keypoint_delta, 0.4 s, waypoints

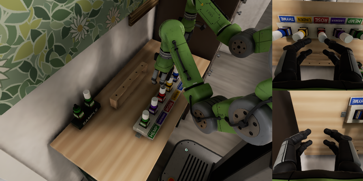R 272 624 846, 0 100 0, -52 0 -85, 34, tips 19 -25 147, 18 25 147, -18 25 146, -18 -25 146. L 128 617 555, 0 100 0, -53 0 -85, 34, tips 18 25 147, 18 -25 147, -18 -24 147, -18 24 147. Base. Camera 763, 1 78 62, 100 -2 0

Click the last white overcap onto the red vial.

R500500500502500504498500497t500500500i500500500m500500500r500500500 L505520508503500503498500495t500499500i500501500m500499500r500501500
